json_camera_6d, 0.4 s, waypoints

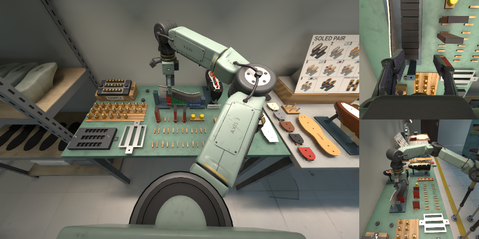R -51 -174 640, 0 63 77, 1 77 -63, 63. Base. Head 1 50. Camera 542, 0 -64 -77
{"arm": {"position": [-0.051, -0.174, 0.640], "rotation": [1.000, -0.005, 0.005, 0.008, 0.773, -0.634], "gripper": 0.063}, "base": [0.000, 0.000, 0.000], "head": [0.020, 0.878]}

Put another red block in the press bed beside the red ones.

{"arm": {"position": [0.026, -0.077, 0.610], "rotation": [1.000, -0.004, 0.006, 0.007, 0.770, -0.638], "gripper": 0.064}, "base": [0.000, 0.000, 0.000], "head": [0.021, 0.878]}
